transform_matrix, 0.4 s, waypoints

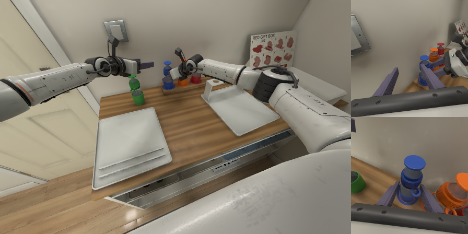R 788 -218 953, 74 26 -62, 32 -95 -1, 65. L 767 -87 1077, 68 -66 -32, -70 -71 0, 72. Base. Head -20 49. Camera 144 -27 1345, 62 -23 -75, -34 -94 0
right matrix: 0.592 0.324 0.738 0.788 0.198 -0.946 0.256 -0.218 0.781 -0.005 -0.624 0.953; gripper: 0.065
left matrix: 0.227 -0.701 0.676 0.767 -0.225 -0.713 -0.664 -0.087 0.948 -0.002 -0.319 1.077; gripper: 0.072
base: 0.000 0.000 0.000
head: -0.351 0.849

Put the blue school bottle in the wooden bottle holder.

right matrix: 0.592 0.325 0.737 0.693 0.197 -0.946 0.258 -0.239 0.781 -0.007 -0.624 1.028
left matrix: 0.226 -0.701 0.676 0.767 -0.225 -0.713 -0.664 -0.087 0.948 -0.002 -0.319 1.077
